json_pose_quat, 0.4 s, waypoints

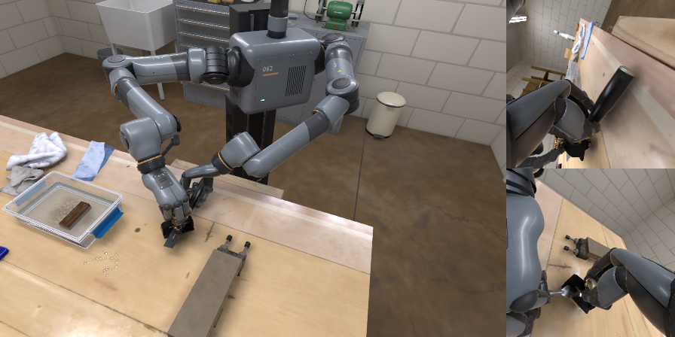R 436 -466 977, 6 -5 -100, 95 30 4, 10, tips 16 31 123, 25 59 124, 6 55 123, -14 43 56. L 361 -409 931, 35 -41 -84, 63 77 -11, 15, tips 17 -29 123, 25 -62 125, 6 -59 123, -14 -42 57. Camera 929 -513 1570, -66 34 -67, 42 91 5
{"right": {"position": [0.436, -0.466, 0.977], "rotation": [0.038, 0.593, 0.804, -0.002], "gripper": 0.010, "thumb": [0.016, 0.031, 0.123], "index": [0.025, 0.059, 0.124], "middle": [0.006, 0.055, 0.123], "ring": [-0.014, 0.043, 0.056]}, "left": {"position": [0.361, -0.409, 0.931], "rotation": [0.242, 0.308, 0.909, -0.142], "gripper": 0.015, "thumb": [0.017, -0.029, 0.123], "index": [0.025, -0.062, 0.125], "middle": [0.006, -0.059, 0.123], "ring": [-0.014, -0.042, 0.057]}}

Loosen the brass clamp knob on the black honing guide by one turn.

{"right": {"position": [0.434, -0.467, 0.981], "rotation": [0.037, 0.597, 0.801, -0.003], "gripper": 0.016, "thumb": [0.016, 0.028, 0.123], "index": [0.025, 0.062, 0.125], "middle": [0.006, 0.058, 0.123], "ring": [-0.013, 0.042, 0.057]}, "left": {"position": [0.361, -0.408, 0.930], "rotation": [0.242, 0.310, 0.909, -0.140], "gripper": 0.000, "thumb": [0.020, -0.057, 0.112], "index": [0.024, -0.044, 0.118], "middle": [0.006, -0.050, 0.120], "ring": [-0.013, -0.042, 0.057]}}
